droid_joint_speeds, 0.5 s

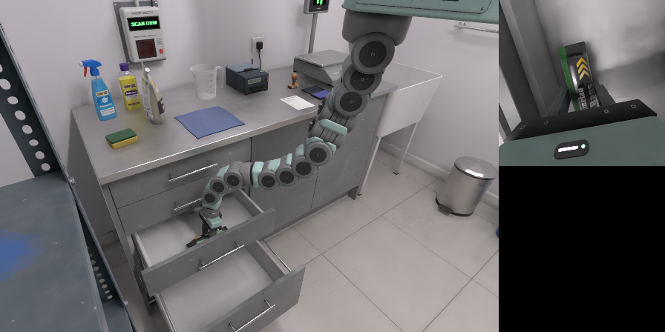R joints -23 6 -4 16 0 -25 -45, 508 258 497, 5 15 -99, 94 -34 0, 50. Torso joints 231. Base. Camera -95 810 1457, 47 -66 -58, -81 -59 2

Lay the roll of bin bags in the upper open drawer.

[0.00, 0.00, 0.00, 0.00, 0.00, 0.00, 0.00, 0.42, 0.000, 0.000, 0.000, 0.000]
